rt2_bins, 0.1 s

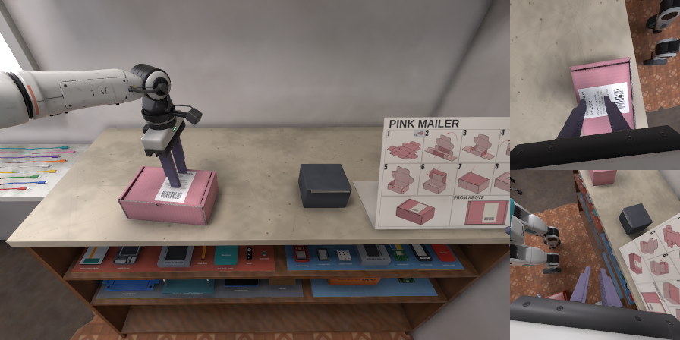R 441 -311 220, 10 40 -91, 97 -24 0, 22. L 584 335 87, 4 0 -100, -99 -12 -4, 44. Base. Camera 151 19 527, 74 18 -65, 23 -97 0

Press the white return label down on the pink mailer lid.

0 128 128 128 128 128 128 211 128 128 128 128 128 128 167 128 128 128
